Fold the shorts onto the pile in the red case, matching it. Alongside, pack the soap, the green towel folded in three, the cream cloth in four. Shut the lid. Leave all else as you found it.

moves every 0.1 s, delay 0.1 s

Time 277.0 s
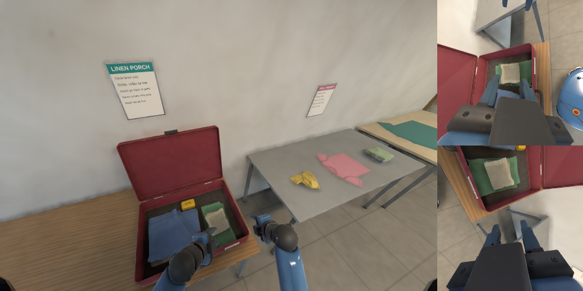C538 R542678328482580557475441576045e556659219 L496679313539569561518560422046e431656212 E500538

hold
hold
hold
hold
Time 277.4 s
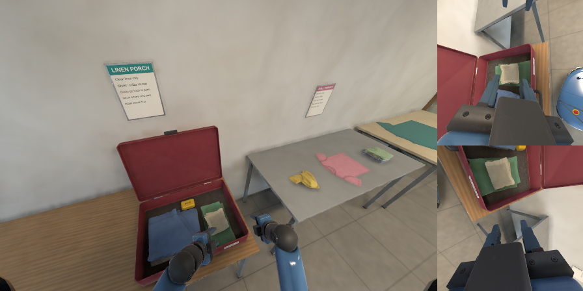C538 R542678329481580557475440576045e555659222 L496678314538569562518560422046e429656214 E500538

hold
R503501501 L494490509500495498503
R507501501 L489479517501491495506
R509501501 L486476520501489494500
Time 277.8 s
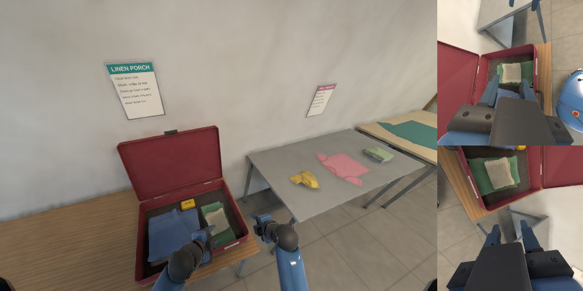C538 R543678329482580557475440576045e555659221 L493674318537567564525560424046e432657214 E500538

R509500501 L486477522501489494509
R508501502 L485477524501488494500
R508501503 L484477525501488494504
R508501503 L483477525501488494500
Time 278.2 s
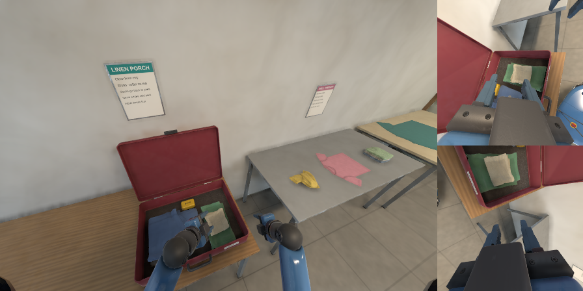C538 R547678330481580557475440576045e554660222 L487663328531563571544557431059e438659220 E500538

R508501502 L483477525501488494503
R508501501 L483476526501487494500
R508501501 L483476528501487494504
R509501502 L482477529501487494500
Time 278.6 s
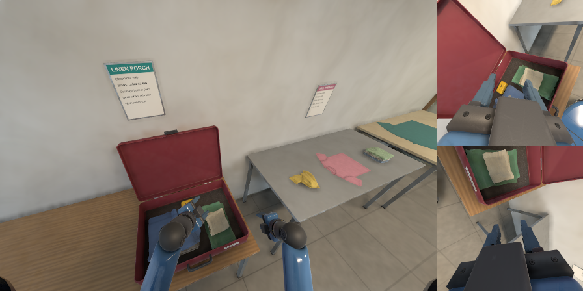C538 R550678331481580557475440576045e553660224 L479652340523559577561553441066e444661230 E500538

R509501502 L481478530501487493504
R508501502 L480478531501486493500
R508501502 L480478532501486493504
R509501501 L481479533501486493500
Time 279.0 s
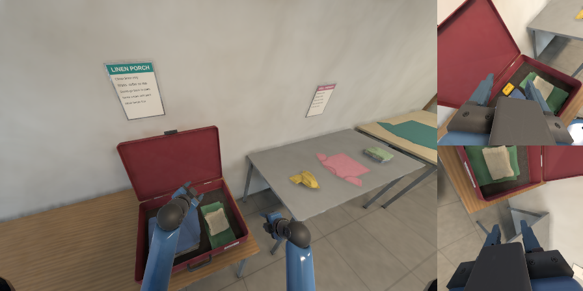C538 R554678332481580557475440576045e552660225 L470642353513556582577546456074e448661246 E500538

R509501501 L480480534501486493504
R509501502 L479480534502486493500
R508501502 L479481534502486493504
R507501501 L479483535500486493500
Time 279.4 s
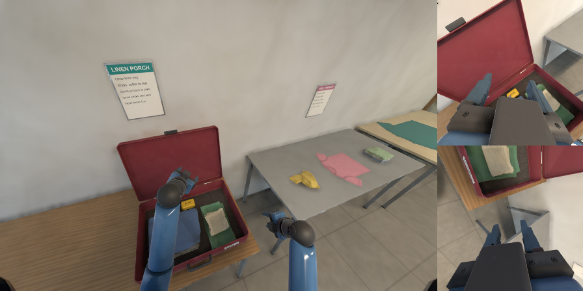C538 R558678333481580557475440576045e551660227 L461633368501554584589538475082e451658262 E500538

R508501501 L480484535499486493500
R508501501 L480485535498487493500
R508501501 L480486535498489493504
R507501501 L480487536498489493500
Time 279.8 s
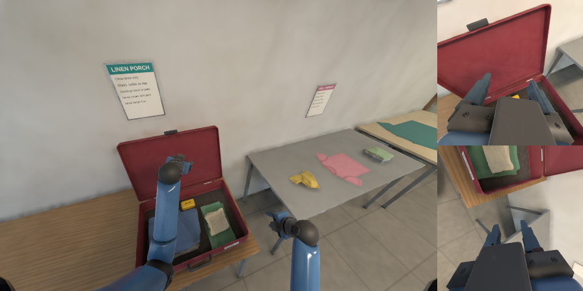C538 R562679333481580557475440576045e551661228 L452626384491556582596527492086e451651280 E500538

R507501501 L480488536497489493500
R507501500 L481488535497489494500
R507501500 L481489535497490494503
R506501500 L481490535497490494500
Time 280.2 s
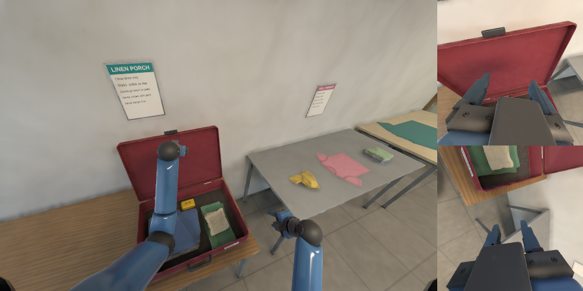C538 R565679333481580557475440576045e551661230 L443621400484561577598517507089e450641297 E500538

R506501501 L482491535498490494500
R506501501 L483492534498491494500
R506501500 L483492534498491494504
R505500500 L483493534498491494500
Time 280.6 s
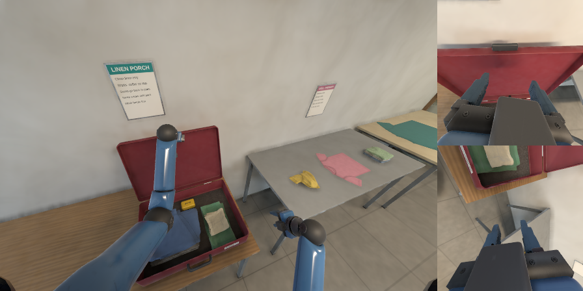C538 R567679334481580557475440576045e551661231 L435617415479566572597508521093e447628309 E500538

R505500500 L483494534498491494500
R505501500 L483494534498491494500
R505501500 L486495531498492495500
R503501500 L492498519499495497500
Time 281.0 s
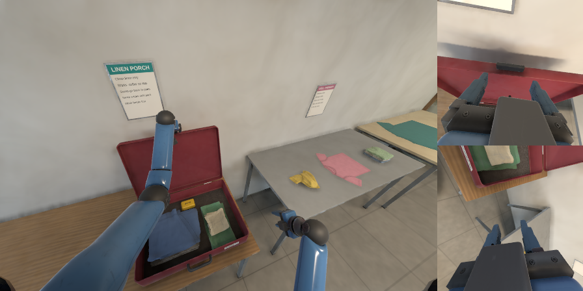C538 R570679334481580557475440576045e551661232 L428614430475571566594501534093e444611320 E500538

L497500506
hold
hold
hold
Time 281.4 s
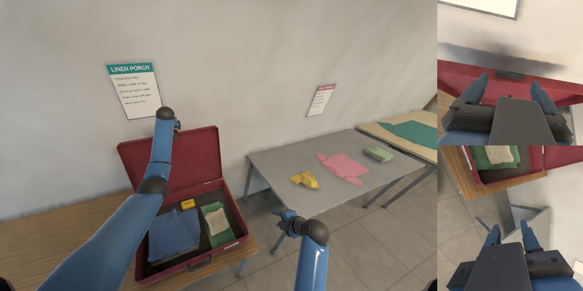C538 R570679334481580557475440576045e551661232 L427614432475571566593500535093e444609321 E500538

hold
R500501500 L501501500
R501501500 L502501500
hold
hold
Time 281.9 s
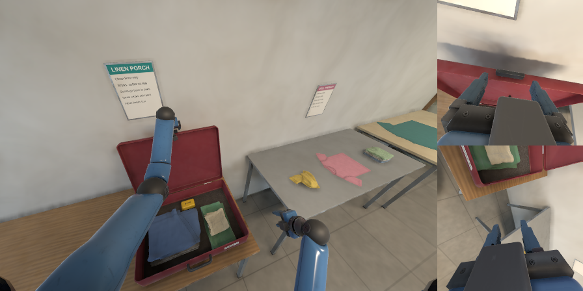C538 R570679334482580557475440576045e551661232 L427614431475571566594500535093e444609321 E500538

hold
L498504503
L497509507
L495512511
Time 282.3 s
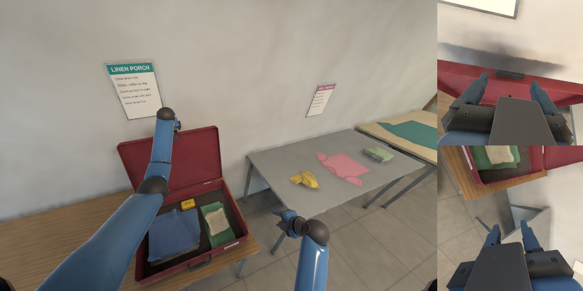C538 R570679334481580557475440576045e551661232 L427616433475571566594500535093e444608322 E500538

L494514514
L495515515
L495514514
L496512511
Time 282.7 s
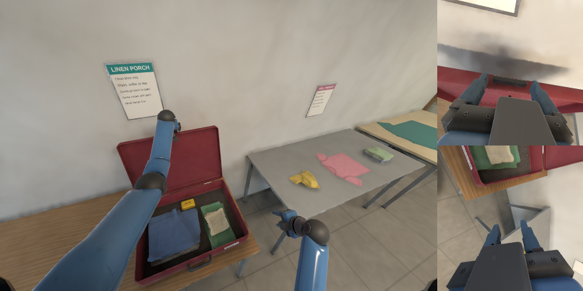C538 R570679334481580557475440576045e551661232 L424622439475571566594500535093e443603324 E500538

L497508508
L499505504
hold
hold
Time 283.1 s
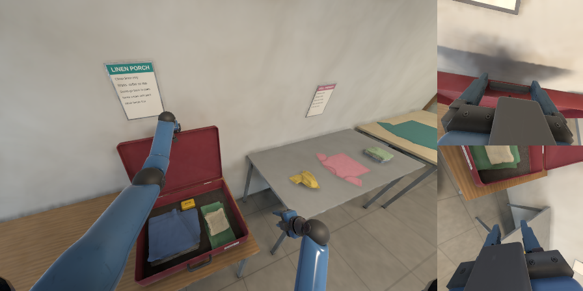C538 R570679334481580557475440576045e551661232 L423624442475571566594500535093e442600325 E500538

L500500499500500499494
hold
L499501500500500500500
L500501500500500500494
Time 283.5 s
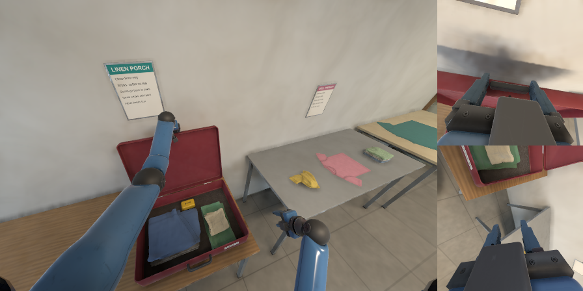C538 R570679334481580557475440576045e551661232 L423624442475571566594500535087e442600325 E500538

hold
L500500500500500500494
hold
L499501499500500500494
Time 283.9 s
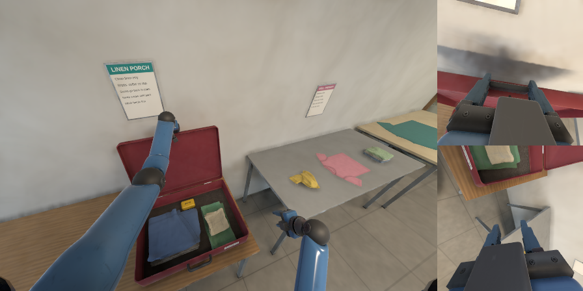C538 R570679334481580557475440576045e551661232 L423624442475571566594499535080e442600325 E500538

hold
hold
hold
hold
